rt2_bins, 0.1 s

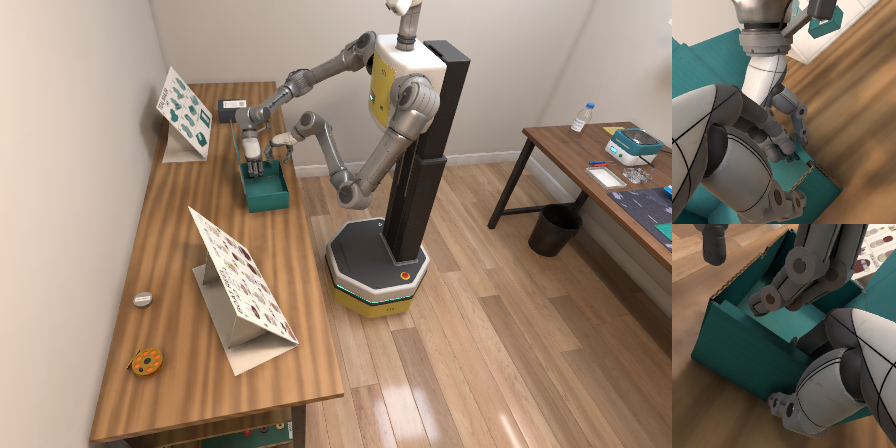R 595 -96 27, 0 0 -100, 1 100 0, 4, tips 18 44 131, 26 63 134, 6 64 134, -11 64 130. L 505 -73 100, 14 -4 -99, -95 27 -14, 38, tips 14 -24 134, 25 -77 135, 7 -78 135, -12 -78 131. Base. Camera 660 1278 1022, -22 -69 -69, -97 25 6

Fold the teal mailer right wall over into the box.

0 128 128 128 128 128 128 255 128 128 128 128 128 128 128 128 128 128 128 128 128 128 126 128 128 128 163 128 128 128 128 128 128 128 128 128 128 128 128 128 128 128
